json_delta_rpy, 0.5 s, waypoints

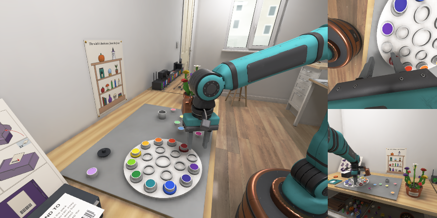R 534 373 71, 0 1 -100, 79 62 0, 46. Camera 414 820 417, 46 -78 -42, -86 -52 2

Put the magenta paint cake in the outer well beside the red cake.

{"arm": {"position": {"x": 37.3, "y": -140.2, "z": -7.7}, "rotation": {"roll": -0.2, "pitch": 0.0, "yaw": 14.8}}}
